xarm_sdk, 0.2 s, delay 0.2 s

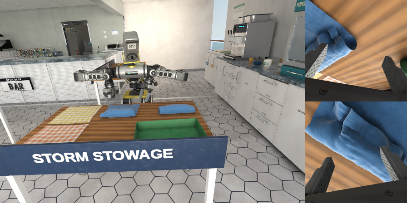R 412 -122 911, 10 5 -99, -77 63 -4, 77. L 411 122 934, 22 -36 -91, 86 52 0, 92. Base. Camera 1579 246 1377, -93 -4 -38, -2 100 -6
right.set_servo_cartesian([411.5, -121.8, 911.1, -177.4, 5.7, -128.9])
right.set_gripper_position(592)
left.set_servo_cartesian([411.4, 121.6, 934.1, -179.9, 24.9, 121.2])
left.set_gripper_position(710)
base.move(0.0, 0.0, 0.0)

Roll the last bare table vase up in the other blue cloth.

right.set_servo_cartesian([420.5, -103.9, 908.9, -177.9, 3.4, -113.4])
right.set_gripper_position(638)
left.set_servo_cartesian([409.9, 136.9, 934.3, -179.9, 25.1, 108.0])
base.move(0.1, 0.0, 0.0)
